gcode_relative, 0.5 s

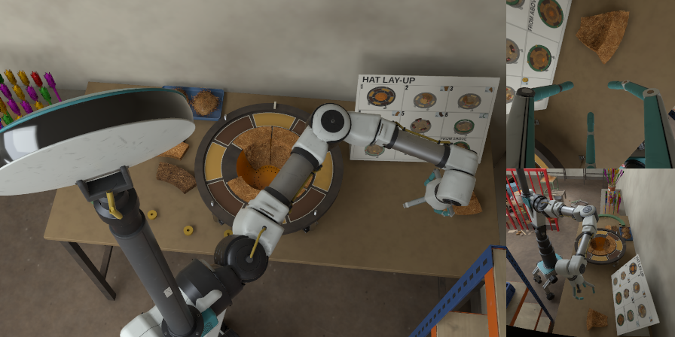R -96 -796 111, 27 -22 -94, -54 77 -34, 79, tips 0 -46 199, 40 23 200, -40 23 200. Base. Camera -358 68 1748, 37 -30 -88, -67 -75 -2

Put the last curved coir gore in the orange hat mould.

G91 G1 X-67.2 Y-69.4 Z-23.1 A-8.1 B-2.2 C3.7 S79.5
